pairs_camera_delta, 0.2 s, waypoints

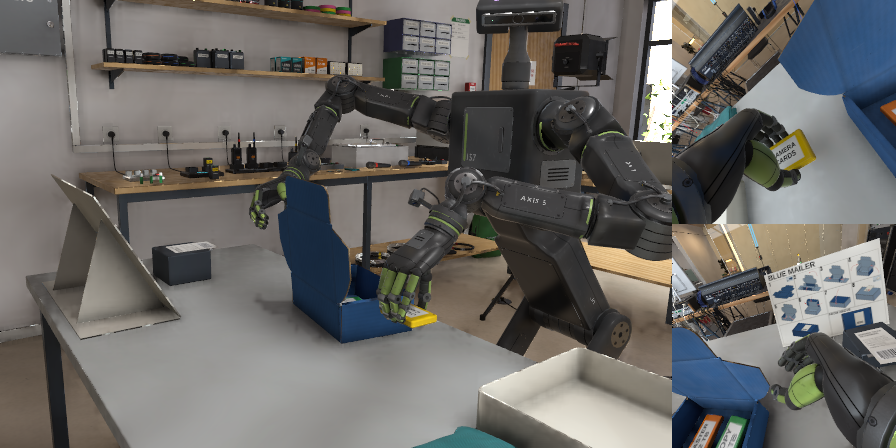R -140 -15 1297, 19 75 -63, -96 2 -27, 30, tips 15 24 124, 21 70 125, 4 69 125, -13 70 121, -27 72 109. L 114 141 940, -2 98 20, 85 -9 53, 49, tips 15 -11 124, 21 -75 125, 4 -76 125, -13 -76 121, -27 -89 109. Base. Camera 1202, 1 -98 -20

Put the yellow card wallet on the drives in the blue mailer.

R: position x=+0 y=+0 z=+0 rotation rx=-0.1 ry=+0.2 rz=+0.0 grip=+1 thumb thumb_x=+0 thumb_y=+0 thumb_z=+0 index index_x=+0 index_y=+0 index_z=+0 middle middle_x=+0 middle_y=+0 middle_z=-1 ring ring_x=+0 ring_y=-1 ring_z=+0 little little_x=+0 little_y=+0 little_z=+0 | L: position x=-15 y=-49 z=+85 rotation rx=+0.2 ry=+3.3 rz=+0.5 grip=-15 thumb thumb_x=+0 thumb_y=-30 thumb_z=-6 index index_x=-1 index_y=+16 index_z=-3 middle middle_x=+0 middle_y=+9 middle_z=-2 ring ring_x=+0 ring_y=+4 ring_z=-1 little little_x=+0 little_y=+0 little_z=+0 | base forward=+0 left=+0 turn_left=+0.0
